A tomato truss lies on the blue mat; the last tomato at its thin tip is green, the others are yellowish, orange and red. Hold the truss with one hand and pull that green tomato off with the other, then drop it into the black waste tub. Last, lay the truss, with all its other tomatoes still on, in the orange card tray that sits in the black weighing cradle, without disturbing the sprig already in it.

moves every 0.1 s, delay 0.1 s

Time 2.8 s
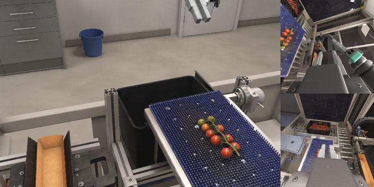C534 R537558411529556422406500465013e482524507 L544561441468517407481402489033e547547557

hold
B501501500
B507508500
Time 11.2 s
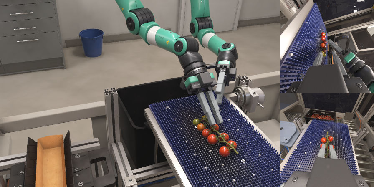C534 R554629403531557424407500462013e499590499 L561628433468517407481402488033e565613550

R497508501500498500500
R499508500
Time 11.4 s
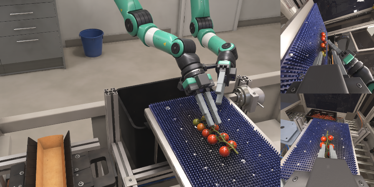C534 R553631403533557425408499460013e497591499 L561628433468517407481402488033e565613550

R499508500
R500505500
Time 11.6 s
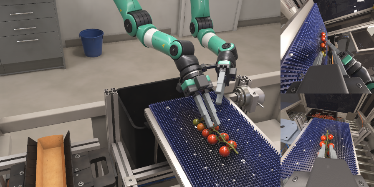C534 R553633403533557425409500459013e497591499 L561628433468517407481402488033e565613550

R500503500
hold
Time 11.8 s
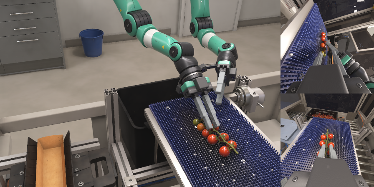C534 R553633403533557425409500459013e497591499 L561628433468517407481402488033e565613550

hold
R500500500500500500487
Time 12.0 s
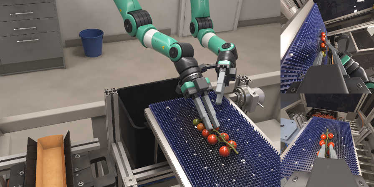C534 R553634403533557425409500459013e497591499 L561628433468517407481402488033e565613550

hold
hold
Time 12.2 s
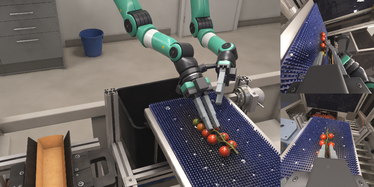C534 R553634403533557425409500459009e497591499 L561628433468517407481402488033e565613550

hold
hold
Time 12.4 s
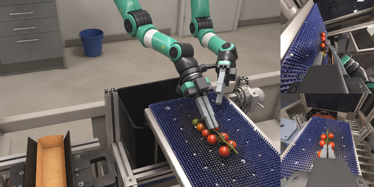C534 R553634403533557425409499459003e497591499 L561628433468517407481402488033e565613550

R500497501
R500493501
R500490500
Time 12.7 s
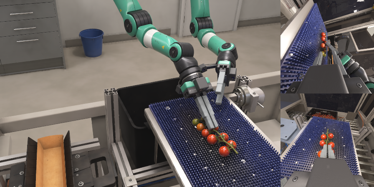C534 R553633404533557425409500459003e497591499 L561628433468517407481402488033e565613550

R501489499
R500489499
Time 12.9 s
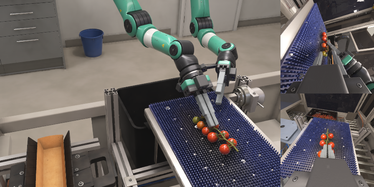C534 R553631404533557425409500459003e497592499 L561628433468517407481402488033e565613550

R500490500
R500494500
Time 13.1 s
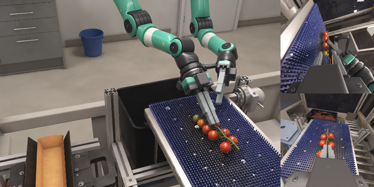C534 R553629404533557425409499459003e497592499 L561628433468517407481402488033e565613550

hold
R500499500
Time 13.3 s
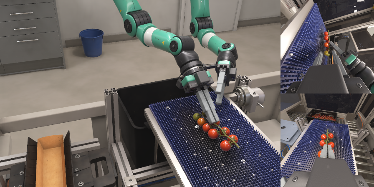C534 R553628404533557425409500459003e497592499 L561628433468517407481402488033e565613550

hold
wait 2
B494500500
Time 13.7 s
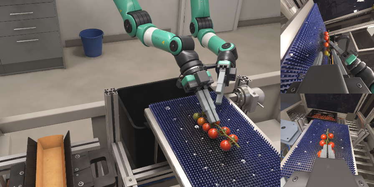C534 R553628404533557425409500459003e497592500 L561628433468517407481402488033e565613550

B483499500
B470499500
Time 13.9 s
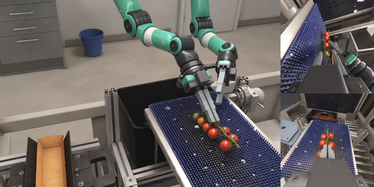C534 R553628404533557425409500459003e496592502 L561628434468517407481402489033e564613552

B459498500
B449498500
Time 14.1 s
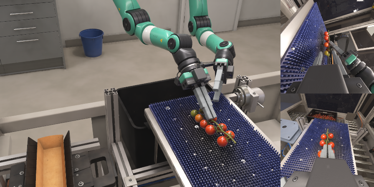C534 R551628409533557425409500459003e494592505 L559628439468517407481402489033e563613556

B442498500
B436498501
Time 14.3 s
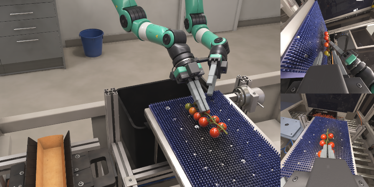C534 R547628419533557425409500459003e491592515 L556628449468517407481402489033e559613565

B434497501
B434497500
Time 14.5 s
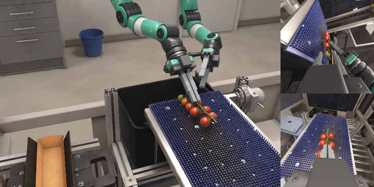C534 R543628432533557425409500459003e486592528 L551628461468517407481402488033e555613578

B436498500
B440498500
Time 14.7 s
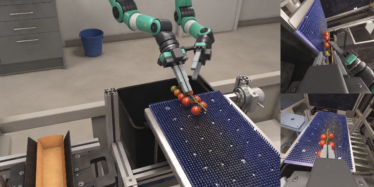C534 R537628445533557425409500459003e481592541 L546628475468517407481402488033e550613591

B447498500
B456498500
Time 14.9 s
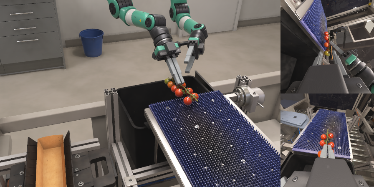C534 R533628458533557425409500459003e477592553 L542628487468517407481402488033e545613603

B467499501
B478499501
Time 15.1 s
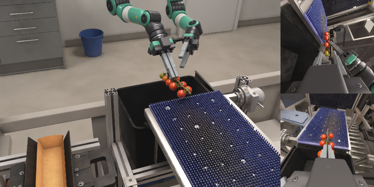C534 R529628469533557425409500459003e472592565 L537628498468517407481402488033e541613616

hold
hold
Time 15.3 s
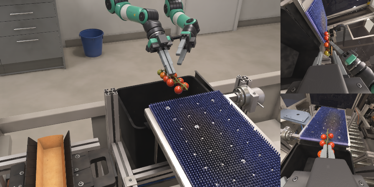C534 R528628472534557425409500459003e472592567 L536628502468517407481402488033e540613618

hold
hold
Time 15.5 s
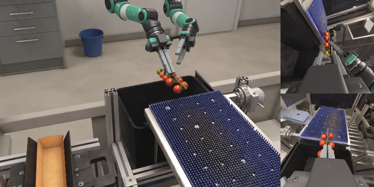C534 R528628472534557425409500459003e471592568 L536628502468517407481402488033e540613618

hold
hold
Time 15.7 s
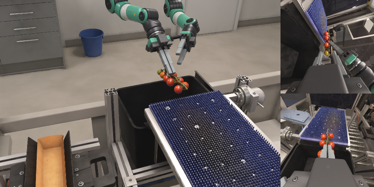C534 R528628472534557425409500459003e471592567 L536628501468517407481402488033e540613618

hold
R502502504500501500500 L497503501500499502500
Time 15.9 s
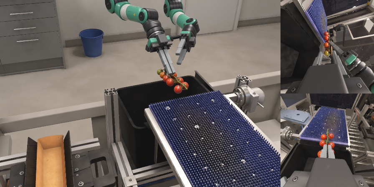C534 R528628472534557425409500459003e471592567 L536628501468517407481402488033e540613618

R504504509500502500500 L494506502500498504500
R508507516501504501500 L489511503500497508500
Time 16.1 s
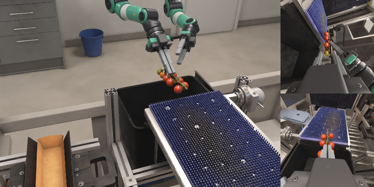C534 R528628472533557425409500459003e471592568 L536628502469517407482402488033e540613618

R511510520501505501500 L487514504499496510500
R511512517503505502500 L485516504499496511500
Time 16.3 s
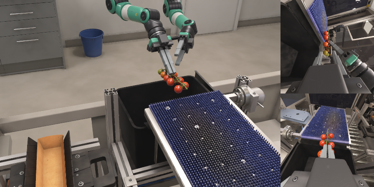C534 R529630475532558425408499461003e472593570 L534630502470516406486402488033e539613619

R508515512505503502500 L485517505499496512500
R504512505506502502500 L485516504499496512500
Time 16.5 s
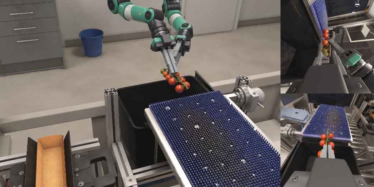C534 R531632479528559424407499464003e474593572 L532633503471513405493401489033e537614620

R502510501505501502500 L485516502500496511500
R501508499505500502500 L486514496500496509500
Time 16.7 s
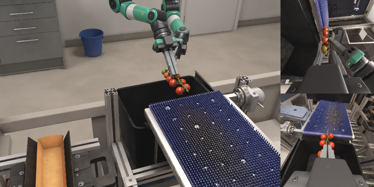C534 R532634480526562426406499465003e476592571 L529636503473509404502401490033e536614621

R500507499504500501500 L487512487500497507500
R500504499 L489507479
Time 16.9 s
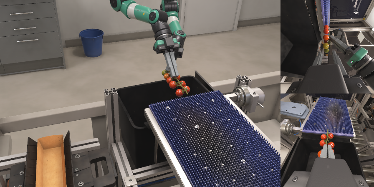C534 R532636480525565429406499466003e477589569 L525639503475507403509401490033e535613618

L491504476500499502500
L493502478
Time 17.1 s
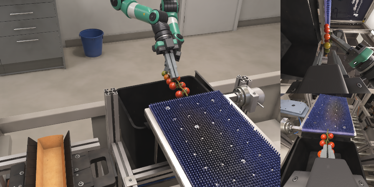C534 R532637480525566429406499466003e477589569 L524640500476507403511401490033e535612616

L495502481
L497501488
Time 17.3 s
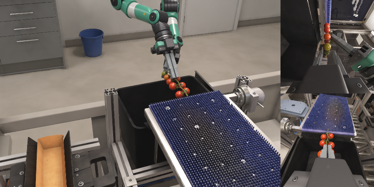C534 R532637480525566429406499466003e477588569 L523641495476506403512401491033e534610610

hold
R500500500
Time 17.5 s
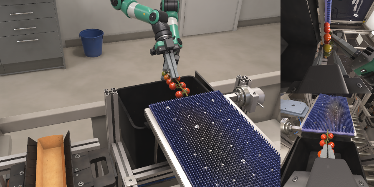C534 R532637479525566429406499466003e477588569 L522641493476506403512401491033e534607606

L500500500500500500467
hold
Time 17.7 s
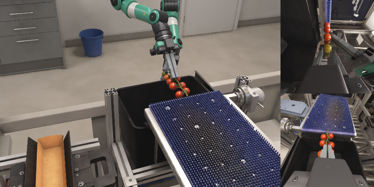C534 R532637480525566429406499466003e477588569 L522641492476507403512401490033e534607605

L500500500
hold
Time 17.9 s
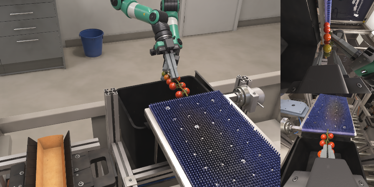C534 R532637479525566429406499466003e477588569 L522641492476506403512401491023e534607605

hold
hold
